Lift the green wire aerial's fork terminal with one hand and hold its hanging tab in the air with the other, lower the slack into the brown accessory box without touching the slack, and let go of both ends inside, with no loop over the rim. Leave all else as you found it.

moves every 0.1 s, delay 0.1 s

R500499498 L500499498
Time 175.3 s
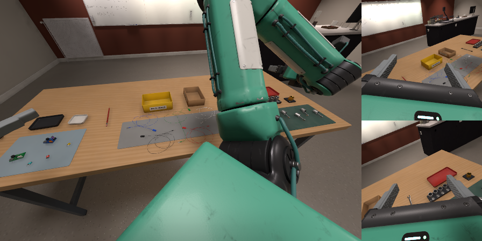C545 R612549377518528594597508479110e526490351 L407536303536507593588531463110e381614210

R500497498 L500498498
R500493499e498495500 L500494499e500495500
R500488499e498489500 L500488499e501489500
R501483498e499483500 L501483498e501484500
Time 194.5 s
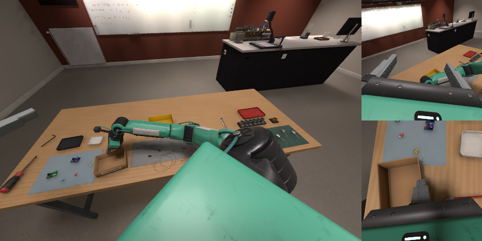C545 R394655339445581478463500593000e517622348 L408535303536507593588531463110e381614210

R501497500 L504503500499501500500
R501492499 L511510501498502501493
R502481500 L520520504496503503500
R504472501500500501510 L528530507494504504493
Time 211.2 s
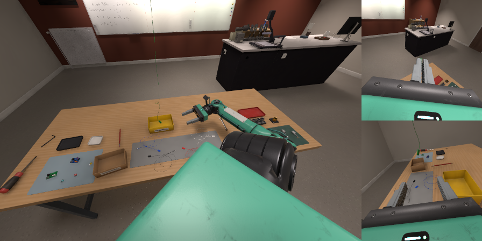C545 R506625379407514465465500594069e609612320 L480446364554521582584500445004e423500258

hold
hold
hold
hold
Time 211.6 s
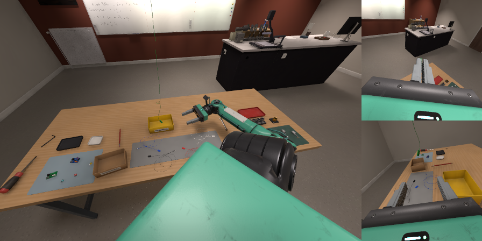C545 R506625379407514465465500594069e609612320 L480446364554521582584500445004e423500258

hold
hold
hold
hold
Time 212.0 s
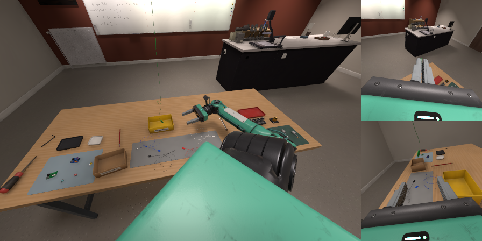C545 R506625379407514465465500594069e609612320 L480446364554521582584500445004e423500258

hold
hold
hold
hold
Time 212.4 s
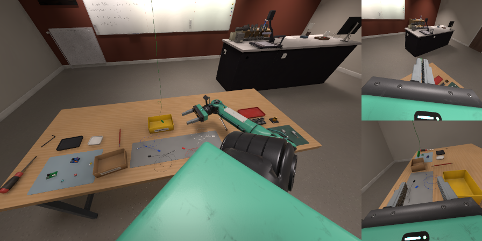C545 R506625379407514465465500594069e609612320 L480446364554521582584500445004e423500258

hold
hold
hold
hold
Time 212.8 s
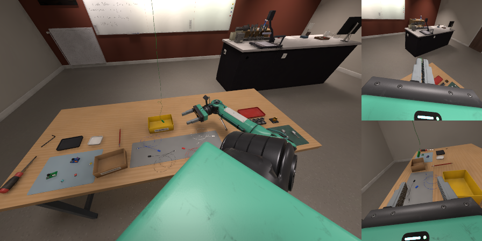C545 R506625379407514465465500594069e609612320 L480446364554521582584500445004e423500258

hold
hold
R497499498499498499500
R493498497496495498495
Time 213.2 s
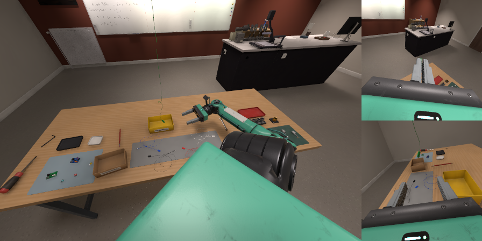C545 R506625379407514465465501594069e609612320 L480446364554521582584500445004e423500258

R489497496493492496500
R486497495491489494496
R485496495490488494500
R485495495489489494495
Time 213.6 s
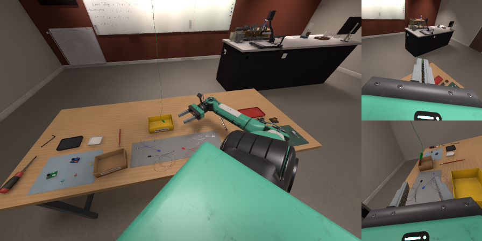C545 R501625378414515451452514587060e605608329 L480446364554521582584500445004e423500258

R485495495489489494500
R486495495490488494496
R486495495490488494500
R486495496490488493496
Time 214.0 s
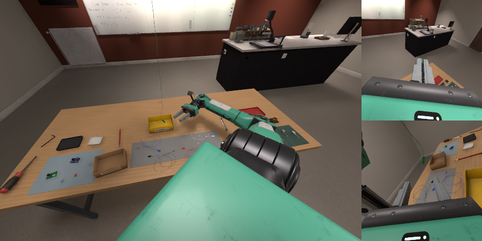C545 R494623376426512433440532573051e596605341 L480446364554521582584500445004e423500258

R485495496490489493500
R485495495489489494495
R485495495489488494500
R486494495490488494500
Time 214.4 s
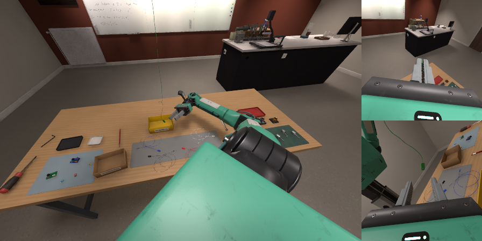C545 R488621375441506419432550554042e584607348 L480446364554521582584500445004e423500258

R486495493492491495500
R487496489495494497500
R490497486497496498500
R492498485
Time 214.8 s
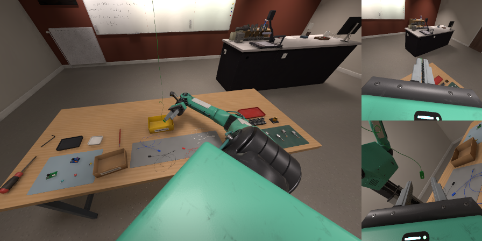C545 R482620371452501412429559539042e573610352 L480446364554521582584500445004e423500258

R493498486
R494499486
R495499490
R497499494
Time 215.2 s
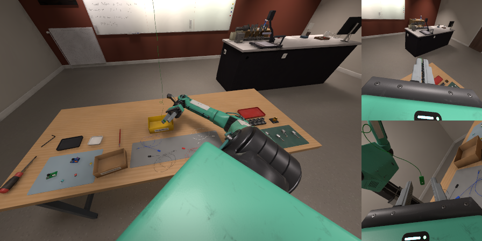C545 R479620366453500412430560538042e573612351 L480445364554521582584500445004e423500258

R499499496
hold
hold
R500499499500500500496
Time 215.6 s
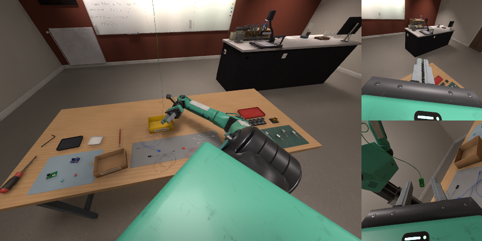C545 R478620365453500412430560538042e573612351 L480446364554521582584500445004e423500258

hold
R500499498500500500496
hold
R500498498500500500496
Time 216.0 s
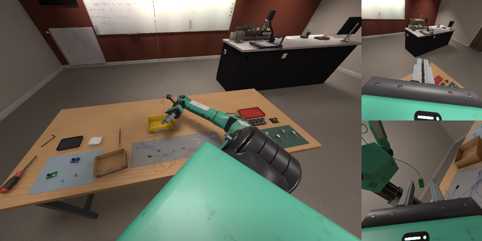C545 R478620365453500412430560538034e573612351 L480446364554521582584500445004e423500258

hold
R500499499500500500496
hold
R500499498500500500496
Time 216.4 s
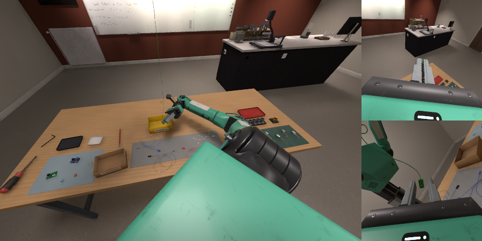C545 R478620365453500412430560538026e573612351 L480446364554521582584500445004e423500258

hold
R501499498501500500496
hold
R500498499500500500496
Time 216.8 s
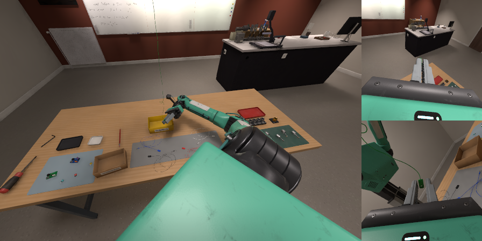C545 R478620365453501412430560538018e573612351 L480446364554521582584500445004e423500258

hold
R500499498500500500496
hold
R500499498500500500497
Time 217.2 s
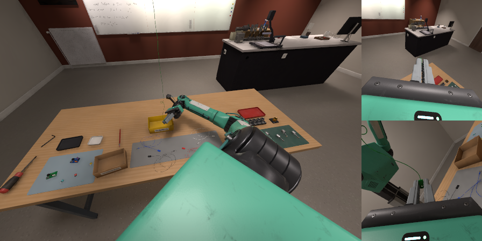C545 R478620365453500412430560538010e573612351 L480446364554521582584500445004e423500258

hold
hold
hold
R499496498501501498500 L495505494500501501500
R496492497503502495500 L488511491499501502500
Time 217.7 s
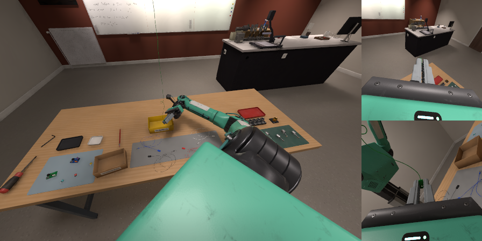C545 R478620365453500412430560537010e573612351 L480446364554521582584500445004e423500258

R492486495505503491500 L477520487498503503500
R489481494506505487500 L469529483498504505500
R488479494506506485500 L464533481498505506500
R488479494506506485500 L464534480497505507500
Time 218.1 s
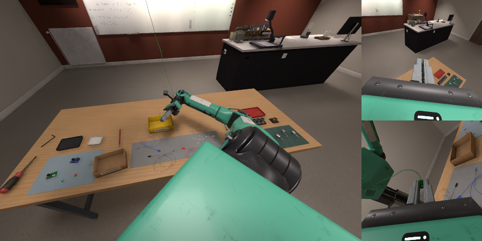C545 R474613363449515415443568546009e576607353 L469456358556526579581504442004e410507256

R489479494506507485500 L465534480497505507500
R489478495506508485500 L466534481497505506500
R489479494505508485500 L466533481497505506500
R489479494505508485500 L465533481497506506500
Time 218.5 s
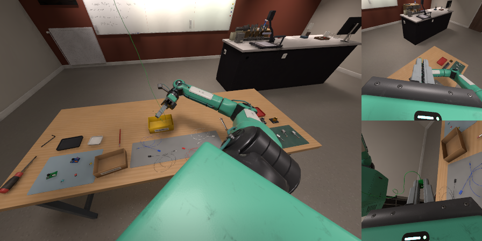C545 R469604362447535423465574557009e579597358 L453472351558534574576509436004e395518251

R489479494505509485500 L465533481497506506500
R488478495505510485500 L465533481497505507500
R488479494505510486500 L466533481498505507500
R488479493505510486500 L466534481498506507500
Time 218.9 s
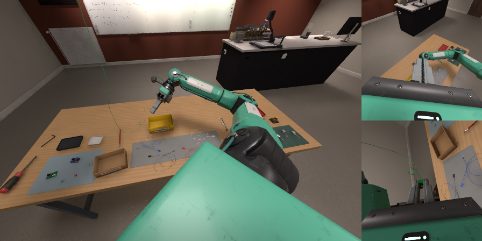C545 R464596360447553433491575566009e578589362 L437487343560543568569514429004e384529245

R487480491504509487500 L466535482497506507500e485525489
R484480489504509488500 L466537482497507507500
R481482487504509489500 L467540482497507508500
R480483484503508491500 L468541482498508509500
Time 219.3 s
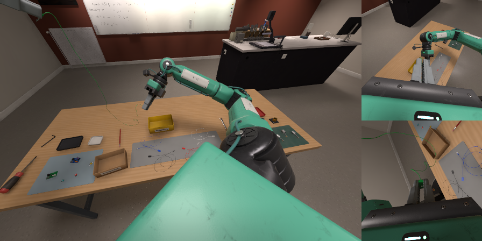C545 R458589357450566443513570570010e571584366 L424501337561550561562518423004e376540239

R478484482503507492500 L469541483498509510500
R477485481503506492500 L470542484497509510500
R476485480502506493500 L471543484497509510500
R477486480502507494500 L471543484498509510500
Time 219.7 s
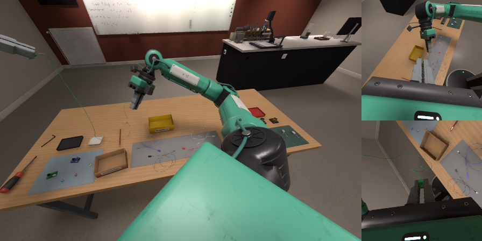C545 R447581349455576453532563571010e557582371 L408523329560562550546523415004e371549232

R479490481503506494500 L472542484498509509500
R481495483503505494500 L476542485498508508500
R485502487502504495500 L481540489498506507500
R490510490501503497500 L487537492499504505500
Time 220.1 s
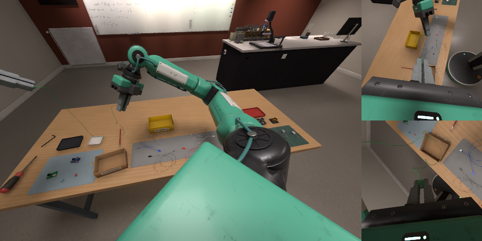C545 R438578341459582460543557570010e543579373 L397542324558571541532526409004e368557226

R494518494501502498500 L492535494499503504500
R497524496501501498500 L496534496499502503500
R499529497501501499500 L499533497
R499532498 L500533498499500501500
